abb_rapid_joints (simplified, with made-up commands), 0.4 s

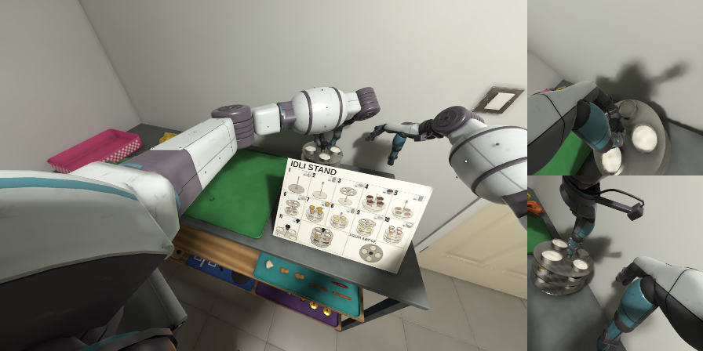R joints 95 11 -68 50 90 -50 -30, 960 103 194, 11 18 -98, 52 83 21, 119, tips 21 -14 152, 30 130 154, 6 130 154. L joints 96 33 -75 73 42 -109 109, 872 313 173, -1 0 -100, -20 -98 0, 26, tips 22 -34 153, 34 -80 155, 8 -80 154. Torso joints 506. Base. Head 42 43. Camera 160 54 630, 54 49 -69, 67 -74 0
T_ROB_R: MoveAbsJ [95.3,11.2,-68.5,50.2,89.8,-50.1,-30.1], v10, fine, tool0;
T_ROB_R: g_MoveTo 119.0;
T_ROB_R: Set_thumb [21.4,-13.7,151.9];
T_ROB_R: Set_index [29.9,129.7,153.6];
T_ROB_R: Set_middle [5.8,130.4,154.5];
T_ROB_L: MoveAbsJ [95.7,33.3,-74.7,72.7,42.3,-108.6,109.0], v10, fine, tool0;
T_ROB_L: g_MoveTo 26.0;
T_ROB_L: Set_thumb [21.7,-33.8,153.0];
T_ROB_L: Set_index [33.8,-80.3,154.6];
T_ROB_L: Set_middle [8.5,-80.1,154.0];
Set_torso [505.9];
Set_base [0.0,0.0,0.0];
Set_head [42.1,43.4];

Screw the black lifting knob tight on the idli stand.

T_ROB_R: MoveAbsJ [95.5,11.2,-68.5,50.2,89.7,-50.2,-30.0], v10, fine, tool0;
T_ROB_R: Set_thumb [21.2,-13.5,151.9];
T_ROB_R: Set_index [30.0,129.5,153.6];
T_ROB_R: Set_middle [5.7,130.2,154.5];
T_ROB_L: MoveAbsJ [95.3,43.9,-76.4,85.6,43.4,-85.5,79.4], v150, fine, tool0;
T_ROB_L: g_MoveTo 10.8;
T_ROB_L: Set_thumb [22.7,-44.1,151.0];
T_ROB_L: Set_index [32.8,-73.3,152.6];
T_ROB_L: Set_middle [8.7,-74.8,152.0];
Set_torso [504.8];
